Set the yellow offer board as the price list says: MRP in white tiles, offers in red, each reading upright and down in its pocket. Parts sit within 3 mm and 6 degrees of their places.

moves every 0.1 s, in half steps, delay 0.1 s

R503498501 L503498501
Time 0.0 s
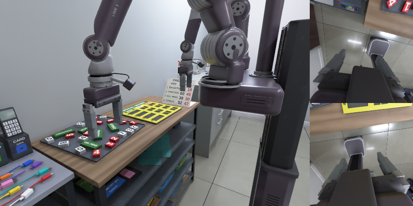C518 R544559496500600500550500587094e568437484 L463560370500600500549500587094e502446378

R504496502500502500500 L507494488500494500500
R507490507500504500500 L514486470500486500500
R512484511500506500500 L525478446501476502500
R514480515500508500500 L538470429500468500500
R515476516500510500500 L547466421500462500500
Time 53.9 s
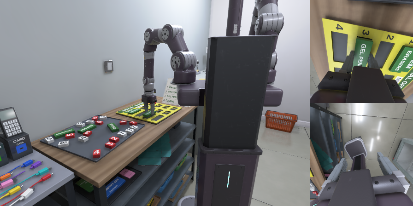C518 R646561524500600500595500470094e635446486 L488611534500600500418500557043e498485523

L500510497
L500508497
L502508499
L502508499
L502508499
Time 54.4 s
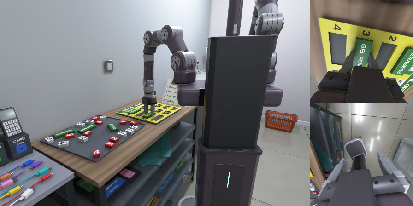C518 R646561524500600500595500470094e635446486 L488613534500600500418500557043e497488524

L502498499
hold
hold
hold
hold
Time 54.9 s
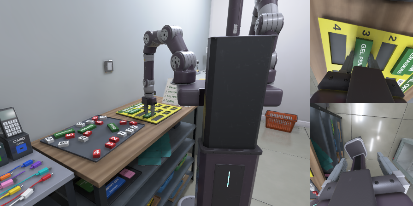C518 R646561524500600500595500470094e635446486 L488613534500600500418500557043e497488524

hold
L500498497500500500510
hold
hold
L502498499
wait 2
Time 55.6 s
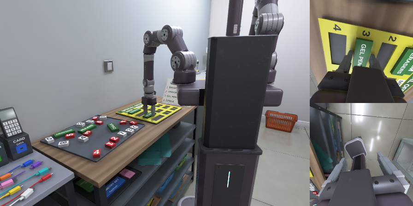C518 R646561524500600500595500470094e635446486 L488613534500600500418500557053e497488524

L500478497500506500500
L496456495502518499500
L485450489502542499500
L475454480500562500500
L464460473500574500500
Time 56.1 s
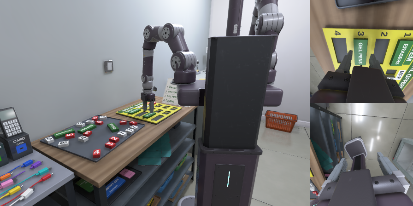C518 R646561524500600500595500470094e635446486 L485604532500600500438500578053e497479518

L456464470500580500500
L451470468498582501500
L450476466498584501500
L449482465500584500500
L446486465500582500500
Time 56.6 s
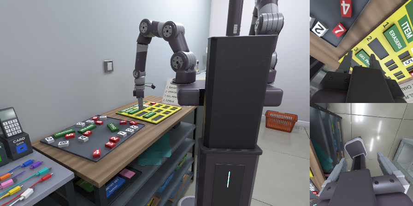C518 R646561524500600500595500470094e635446486 L472596523501600501511499599053e492474508

L445490463498582501500
L446496462498582501500
L446502462498582501500
L448508463498582501500
L449516465498582501500
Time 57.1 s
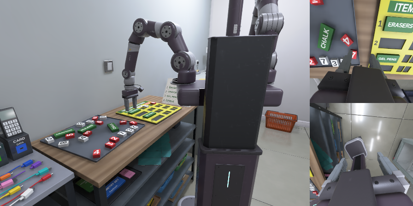C518 R646561524500600500595500470094e635446486 L457596513501600500577499564053e484476500

L450522466500580503500
L461528473500564503500
L473532481498544501500
L485524489500522500500
L496512495
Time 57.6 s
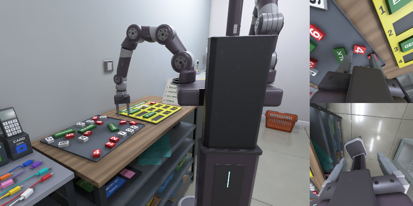C518 R646561524500600500595500470094e635446486 L447604507501600500598499518053e476484497

hold
L503498500500500503500
hold
hold
hold
hold
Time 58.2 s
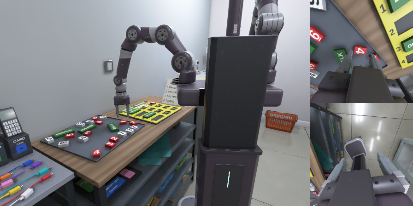C518 R646561524500600500595500470094e635446486 L447604507500600500598500518053e476484497

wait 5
L504498499
hold
hold
hold
L500518497
L498538494
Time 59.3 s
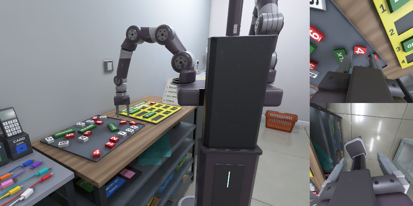C518 R646561524500600500595500470094e635446486 L447604507500600500598500518053e476485497

L499542496
L500536497
L502522499
L502508499
hold
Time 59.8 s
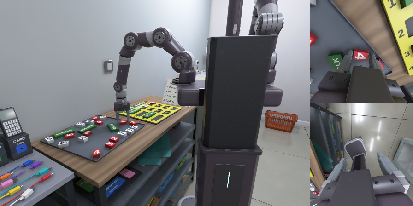C518 R646561524500600500595500470094e635446486 L447614506500600500598500518053e473492498

hold
hold
L503498500500500500479
hold
hold
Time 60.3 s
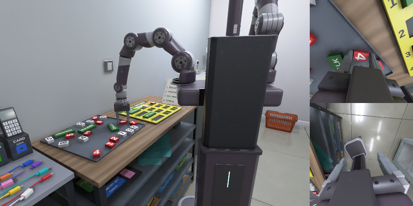C518 R646561524500600500595500470094e635446486 L447614506500600500598500518042e473493498

L502498499
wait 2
L503474500
L505448503500492500500
L518432521500470500500
L534428542500446500500
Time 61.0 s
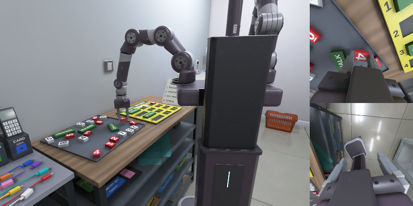C518 R646561524500600500595500470094e635446486 L449605508499600500596501528042e477485498

L550440568500432497500
L562458584500428497500
L565472592500426497500
L568480592502426499500
L568486592502426499500
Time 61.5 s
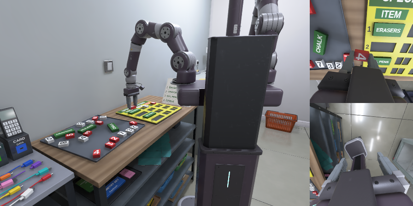C518 R646561524500600500595500470094e635446486 L464594530499600499558501582042e490475511

L569490593502426499500
L571494595502426499500
L571498595502426499500
L569502593502424499500
L569504593503424500500
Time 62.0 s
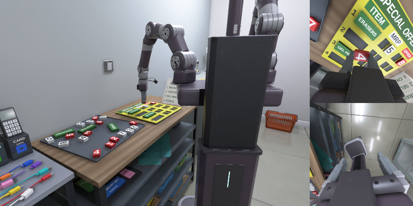C518 R646561524500600500595500470094e635446486 L482593556500600499491501600042e503477526

L569510593503426500500
L568516592503426497500
L565526589503426497500
L561536584503428500500
L546546563503444500500
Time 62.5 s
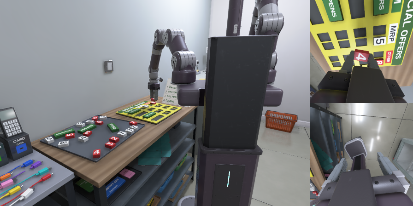C518 R646561524500600500595500470094e635446486 L499599581500600499429500570042e514488540

L528548536502464499500
L514534517502482499500
L505516503
L502504499501498502500
hold
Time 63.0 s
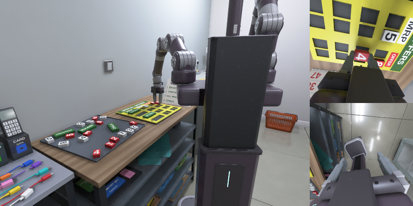C518 R646561524500600500595500470094e635446485 L503607586500600500418500557042e516496544

hold
hold
hold
hold
L499498496
hold
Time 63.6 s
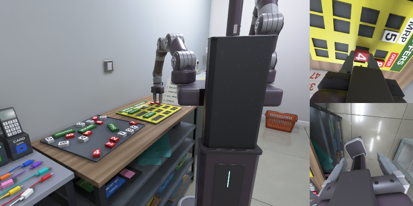C518 R646561524500600500595500470094e635446486 L503607586500600500418500557042e516496544

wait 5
L499500498
L497504500
L497506500
L500508500
L502510499
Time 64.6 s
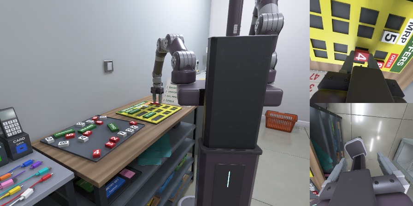C518 R646561524500600500595500470094e635446486 L502608586500600500418500557042e516497544

L502510499
L500508497
L500508497
L500510497
L502510499
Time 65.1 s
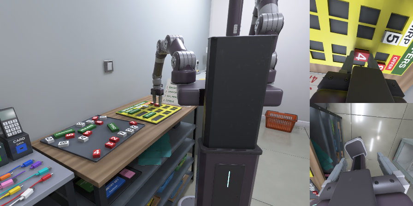C518 R646561524500600500595500470094e635446486 L502611586500600500418500557042e515500545

L502510499
L502508499
L500508497
L500498497
hold
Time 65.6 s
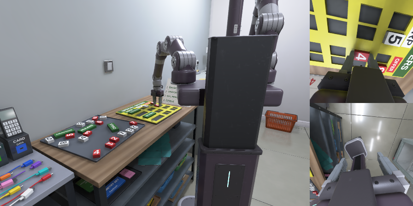C518 R646561524500600500595500470094e635446486 L502613586500600500418500557042e515501545

hold
hold
hold
hold
L502498499500500500511
hold
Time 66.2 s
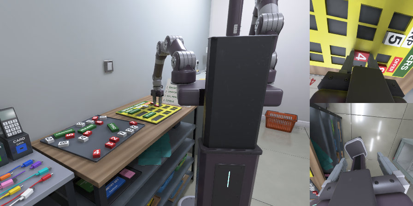C518 R646561524500600500595500470094e635446486 L502613586500600500418500557042e515501545

hold
hold
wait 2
L499472496502498499500
L494448490502494499500
L479436466500484500500
